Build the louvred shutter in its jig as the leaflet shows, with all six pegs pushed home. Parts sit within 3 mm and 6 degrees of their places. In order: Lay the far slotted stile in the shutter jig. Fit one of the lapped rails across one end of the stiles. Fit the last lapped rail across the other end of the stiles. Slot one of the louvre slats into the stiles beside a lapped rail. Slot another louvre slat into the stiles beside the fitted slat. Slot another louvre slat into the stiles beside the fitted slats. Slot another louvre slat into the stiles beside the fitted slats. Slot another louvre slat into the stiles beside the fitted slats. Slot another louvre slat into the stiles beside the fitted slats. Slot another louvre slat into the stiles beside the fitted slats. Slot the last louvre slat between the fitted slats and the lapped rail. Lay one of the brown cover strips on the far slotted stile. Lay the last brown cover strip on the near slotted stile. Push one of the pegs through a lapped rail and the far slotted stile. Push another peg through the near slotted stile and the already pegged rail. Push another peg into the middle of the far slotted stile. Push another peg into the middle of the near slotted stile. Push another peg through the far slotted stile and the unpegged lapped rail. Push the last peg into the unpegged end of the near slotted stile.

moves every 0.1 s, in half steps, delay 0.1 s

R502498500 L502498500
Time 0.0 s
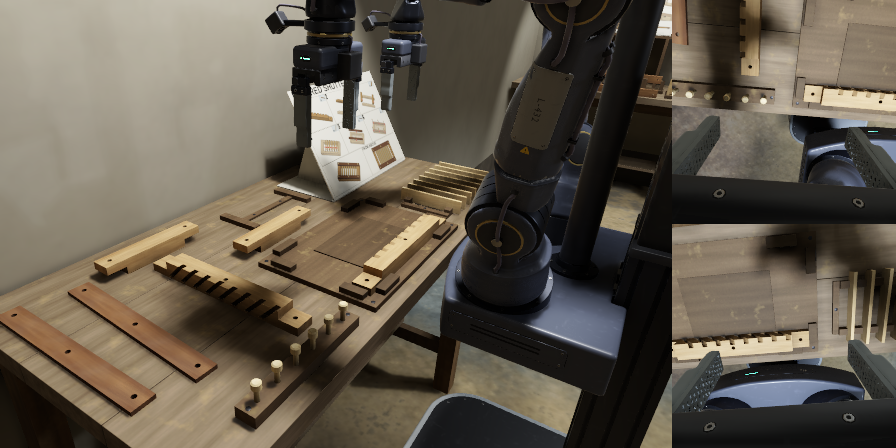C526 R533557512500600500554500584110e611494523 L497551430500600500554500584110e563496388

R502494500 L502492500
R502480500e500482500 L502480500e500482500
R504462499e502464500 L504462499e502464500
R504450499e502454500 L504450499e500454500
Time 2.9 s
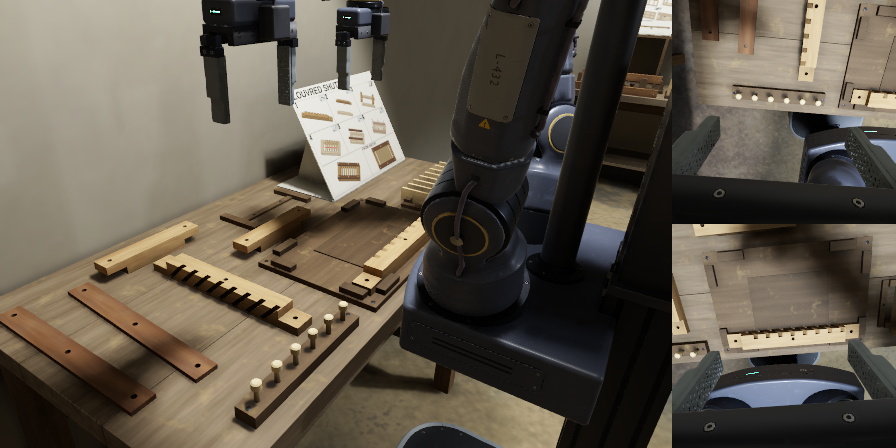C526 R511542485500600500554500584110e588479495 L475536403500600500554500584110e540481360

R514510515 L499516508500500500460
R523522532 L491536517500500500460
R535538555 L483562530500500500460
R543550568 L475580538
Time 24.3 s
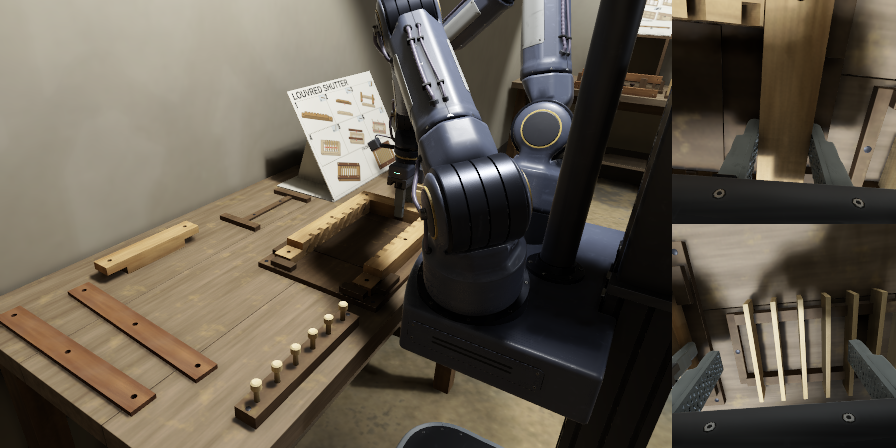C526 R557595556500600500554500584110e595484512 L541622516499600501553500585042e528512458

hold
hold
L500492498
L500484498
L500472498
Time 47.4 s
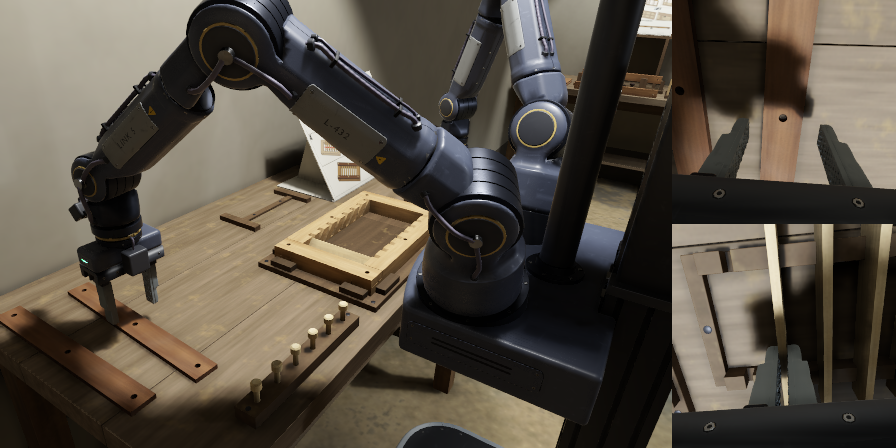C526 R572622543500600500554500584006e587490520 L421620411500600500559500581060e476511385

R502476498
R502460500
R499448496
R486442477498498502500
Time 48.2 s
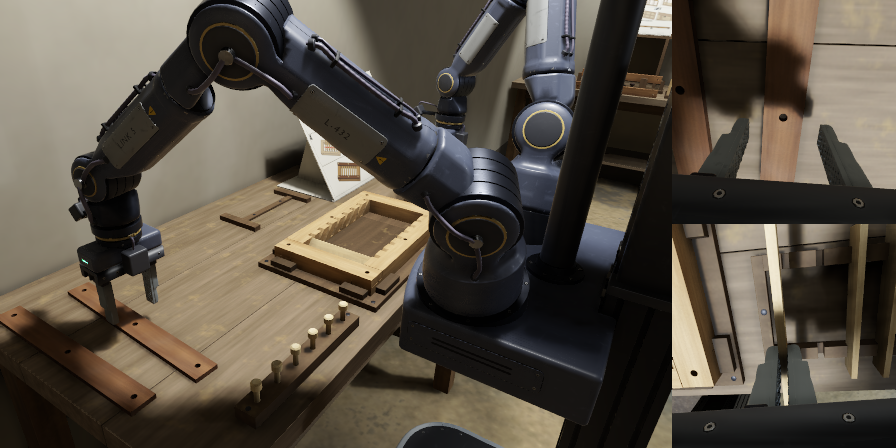C526 R562607530494599490554512584006e598483509 L421620411500600500559500581060e476511385

R433498407470500519500
R433500407470500519500
R433500407470500519500
R432500409470500519500
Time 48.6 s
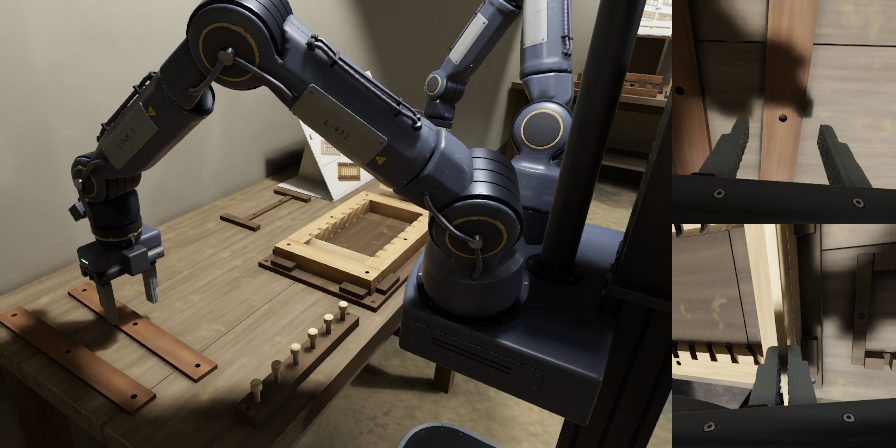C526 R547607511482594470551535579006e594484512 L421620411500600500559500581060e476511385

R432498409472500520500
R433498407470500519500
R433498407470500519500
R432498409470500519500
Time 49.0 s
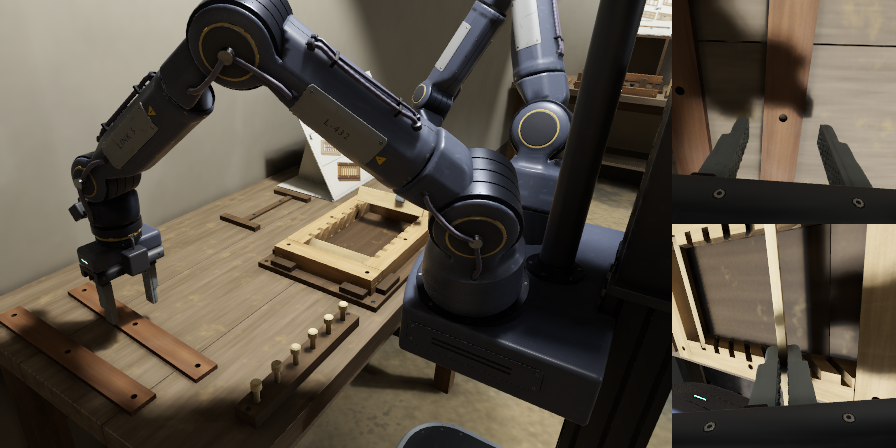C526 R533607493470583453544556570006e587489519 L421620411500600500559500581060e476511385

R434500410472502520500e450546552
R441508419479502515500
R451516431486500510500
R465520453
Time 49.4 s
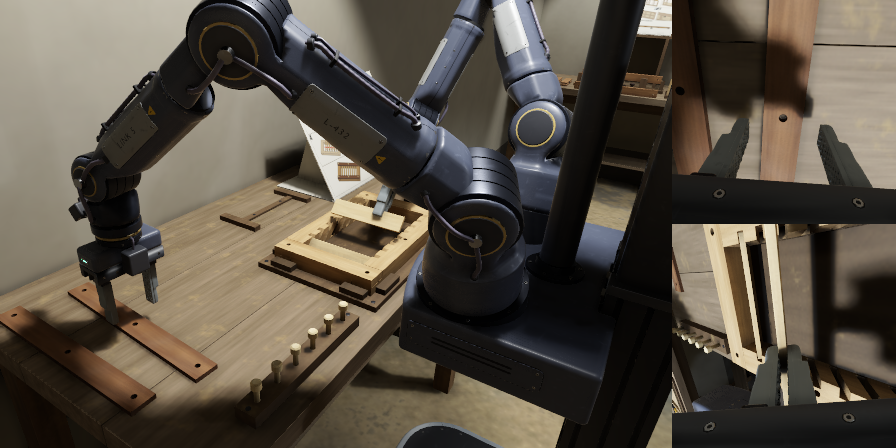C526 R520609476463572441538570561006e576498529 L420620411500600500559500581060e476511385

R482518475
R494512487
R501504496
hold
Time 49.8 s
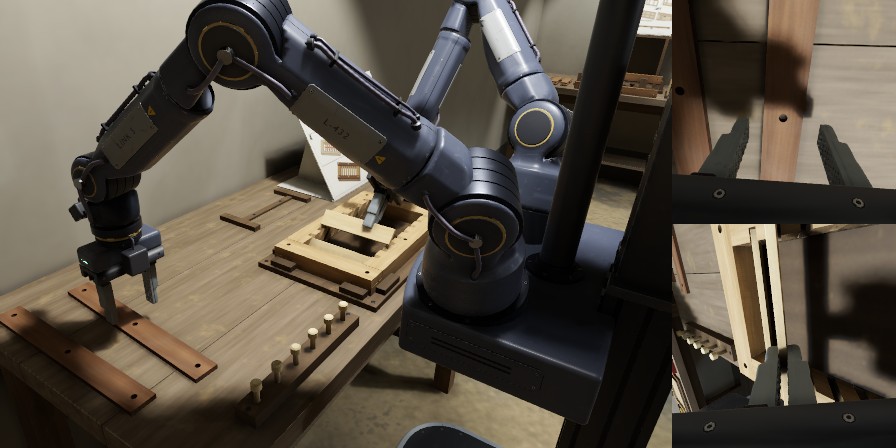C526 R518611472462571440538571560006e573503532 L421620411500600500559500581060e476511385

hold
hold
R500502498
R499506496
R497506493
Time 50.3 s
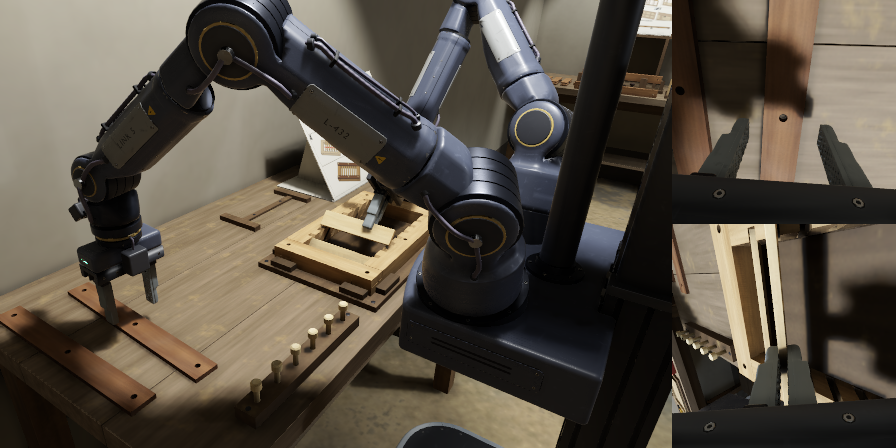C526 R517612472462571440538571560006e572504533 L421620411500600500559500581060e476511385

R497506493
R499506494
R499508496
R499508496
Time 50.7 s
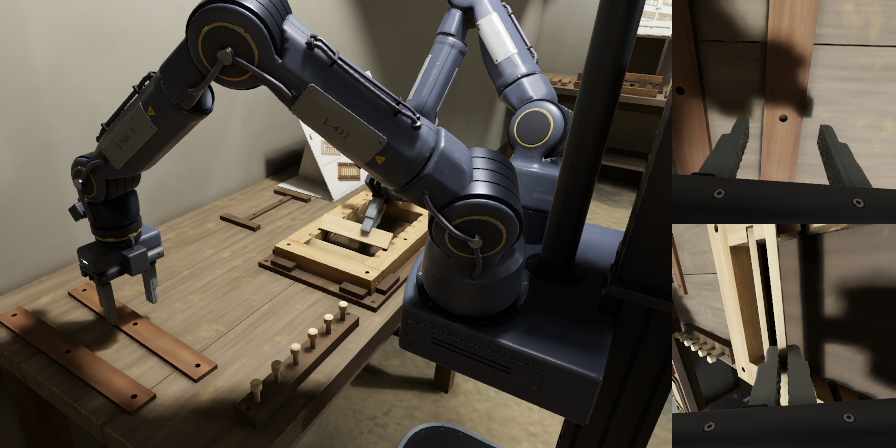C526 R517613471462571440538571560006e571506534 L420620411500600500559500581060e476511385

R499508496
R499506494
R497508493
R497508491
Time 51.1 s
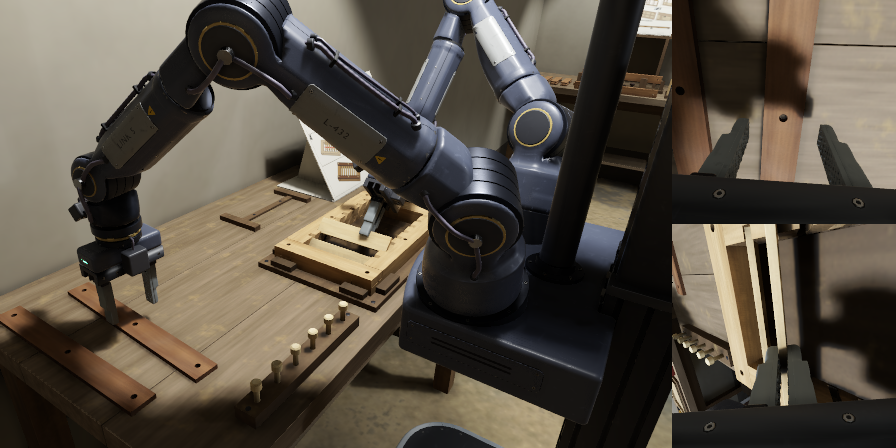C526 R516615469462571440538571560006e569509536 L421620411500600500559500581060e476511385

R497508493
R499506494
R499508494
R497508491
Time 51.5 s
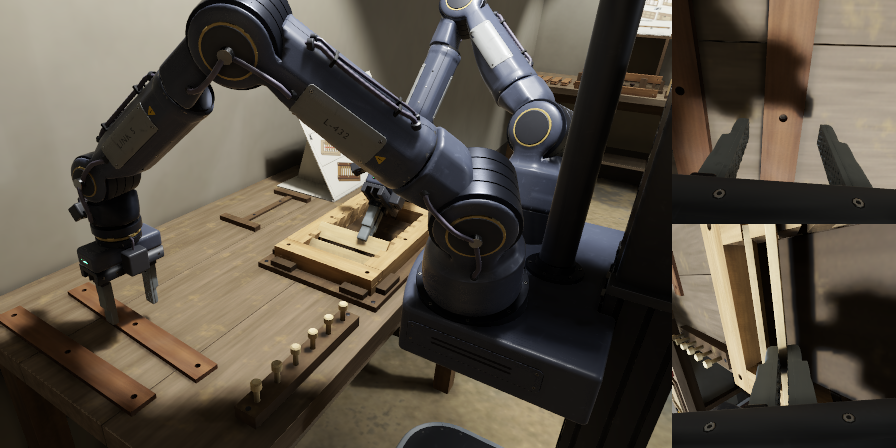C526 R515617468462571440538571560006e568512538 L420620411500600500559500581060e476511385

R497508491
R497508491
R497508493
R497508493
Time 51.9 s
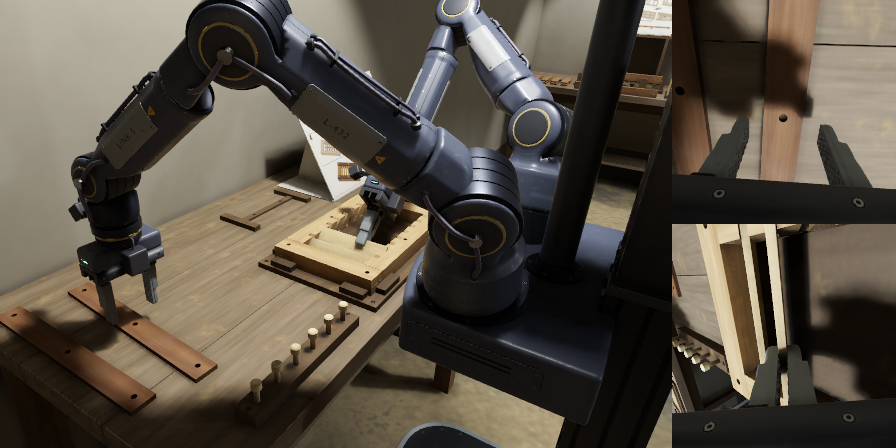C526 R514619466462571440538571560006e566516540 L421620411500600500559500581060e476511385

R499506494
R499506494
hold
hold
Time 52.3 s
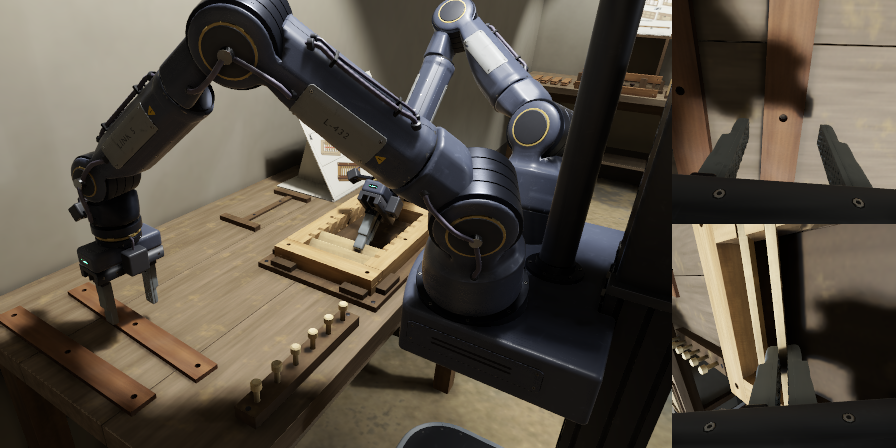C526 R513620465462571440538571560006e566519542 L420620411500600500559500581060e476511385

hold
R502500500500502500510
R502500498500500500507
R502500498500500500500
hold
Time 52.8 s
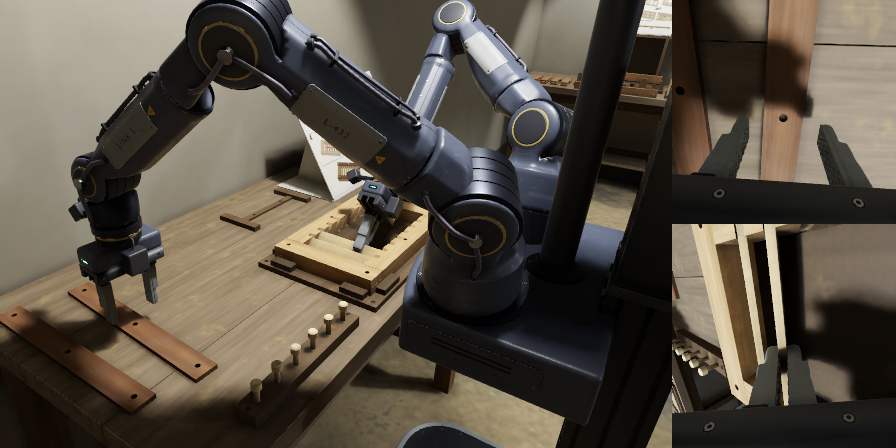C526 R513620465462571440538571560006e566520542 L421620411500600500559500581060e476511385

hold
hold
R504496503
R507490507
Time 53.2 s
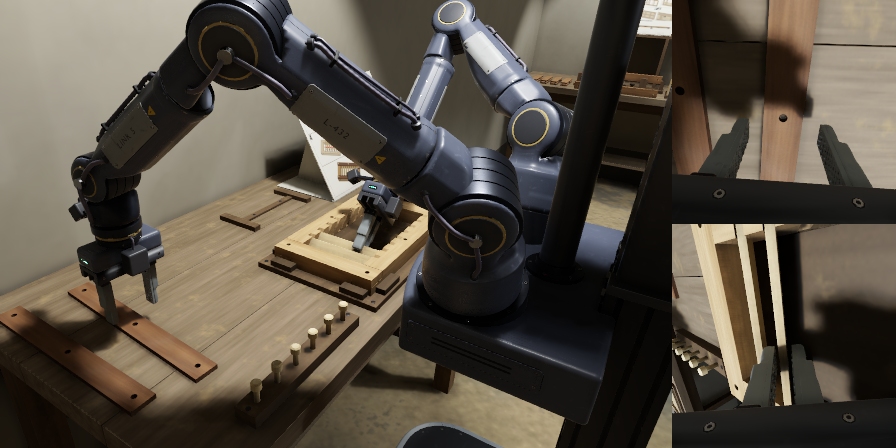C526 R513620465462571440538571560013e566520542 L420620411500600500559500581060e476511385

R512482514
R517472521
R524464535500500500508
R538462553502500498500
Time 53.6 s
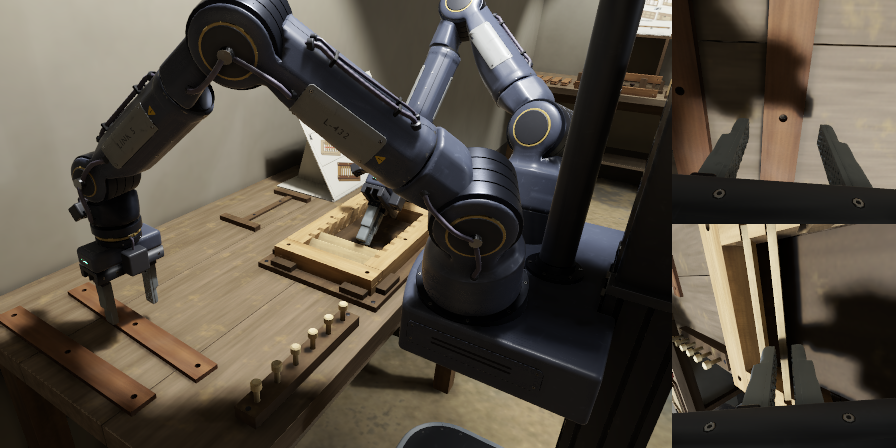C526 R516615470462571441538571560013e570508536 L420620411500600500559500581060e476511385

R551466570507500495500
R564478586516500491500
R571494595523500486500
R573502598525500484500
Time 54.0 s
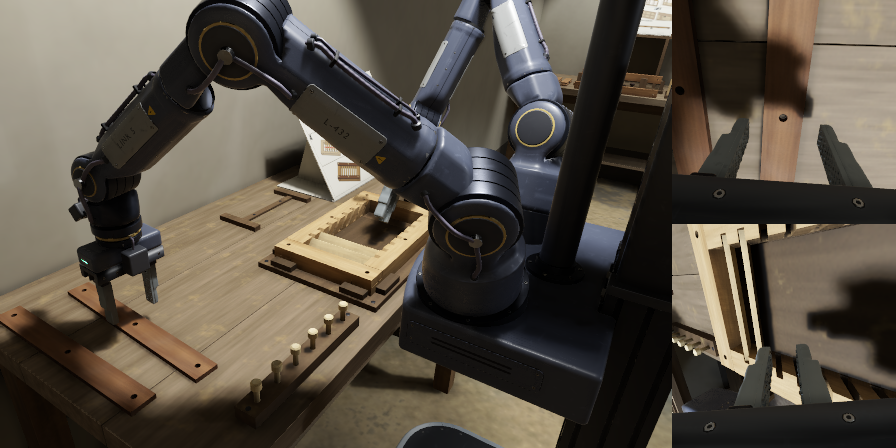C526 R528610486466578448542562566021e581493524 L421619411500600500559500581060e476511385

R574504600525500484500
R575506598525500484500
R576506600527498482500
R574504600527498482500
